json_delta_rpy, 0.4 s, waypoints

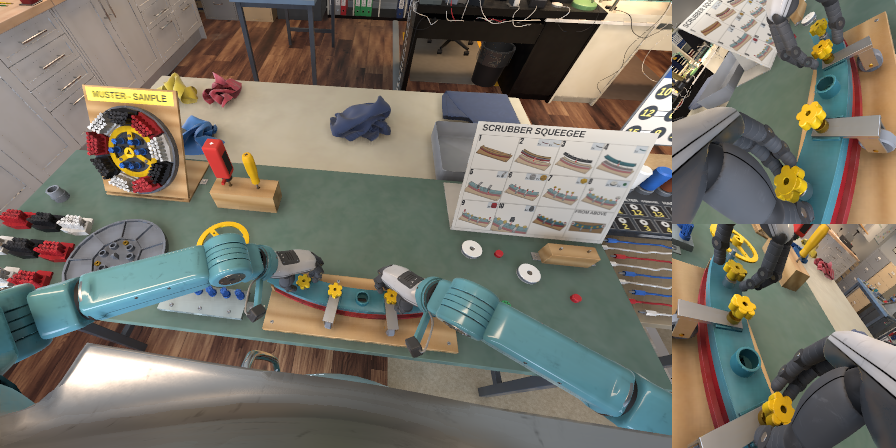R 330 -79 91, 3 1 -100, 77 63 3, 36, tips 15 21 124, 24 72 125, 6 72 125. L 340 119 89, 1 -2 -100, -65 76 -2, 36, tips 15 -21 124, 24 -73 125, 7 -73 125. Base. Camera 96 10 682, 57 8 -82, 14 -99 0

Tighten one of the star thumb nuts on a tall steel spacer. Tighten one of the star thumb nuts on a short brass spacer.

{"right": {"position": {"x": -0.4, "y": -2.6, "z": 0.9}, "rotation": {"roll": 0.4, "pitch": 0.2, "yaw": 44.5}, "thumb": {"thumb_x": -0.9, "thumb_y": -0.6, "thumb_z": 0.0}, "index": {"index_x": 0.4, "index_y": 0.0, "index_z": 0.2}, "middle": {"middle_x": 0.0, "middle_y": -0.1, "middle_z": 0.0}}, "left": {"position": {"x": 1.0, "y": 0.1, "z": 0.6}, "rotation": {"roll": -0.3, "pitch": -0.5, "yaw": 45.0}, "thumb": {"thumb_x": -0.1, "thumb_y": -0.1, "thumb_z": 0.0}, "index": {"index_x": 0.3, "index_y": 0.5, "index_z": 0.0}, "middle": {"middle_x": -0.2, "middle_y": -0.1, "middle_z": -0.3}}, "base": {"forward": 0.1, "left": 0.0, "turn_left": 0.0}}
